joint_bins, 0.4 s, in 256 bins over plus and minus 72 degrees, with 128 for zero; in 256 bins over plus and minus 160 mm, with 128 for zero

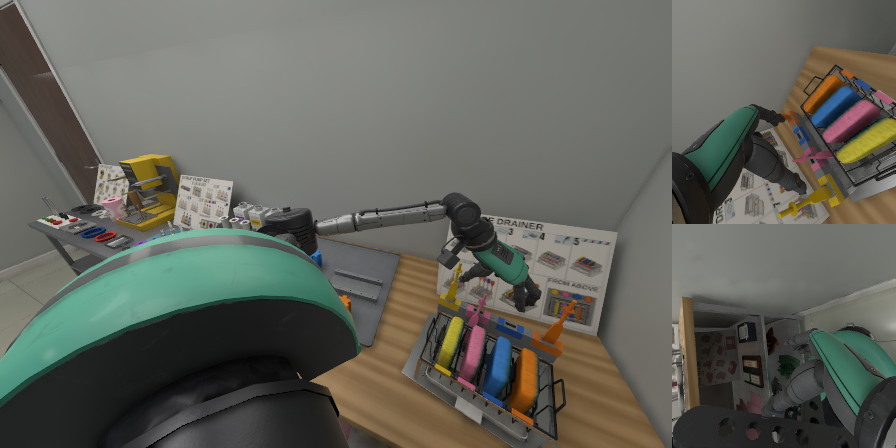R joints -50 -10 30 82 112 -61 -14, 73 -222 701, 55 83 -9, 57 -45 -69, 96, tips 15 -12 123, 21 106 124, 4 106 125, -13 107 122, -28 104 102. L joints 55 64 -49 104 83 -61 -42, 521 253 1037, 28 17 -94, -39 92 5, 96, tips 15 12 123, 24 -103 125, 6 -105 125, -10 -40 66, -21 -39 59. Torso joints 337. Base. Head 63 28. Camera 61 81 1421, 38 79 -49, 89 -45 -4

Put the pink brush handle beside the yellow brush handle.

128 128 128 128 128 128 128 255 128 128 128 128 128 128 128 128 128 128 128 128 128 128 128 131 124 125 129 107 124 164 194 128 114 129 128 138 129 128 141 128 128 128 128 128 128 128 128 128 128 128 128 128
